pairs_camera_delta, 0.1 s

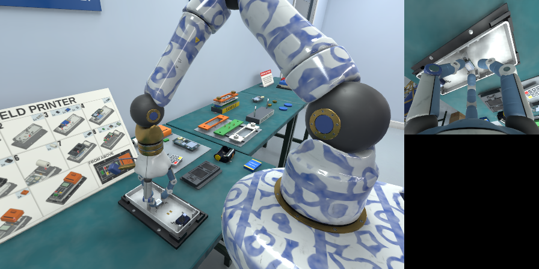R -128 170 603, -2 89 46, 14 -46 88, 29, tips 0 -23 146, 19 11 147, -19 11 147. Base. Camera 469, 2 -89 -45

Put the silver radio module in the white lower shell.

position x=+0 y=+9 z=+5 rotation rx=-0.2 ry=-0.2 rz=-0.1 thumb thumb_x=+0 thumb_y=+0 thumb_z=+0 index index_x=+0 index_y=+0 index_z=+0 middle middle_x=+0 middle_y=+1 middle_z=+0 | base forward=+0 left=+0 turn_left=+0.0
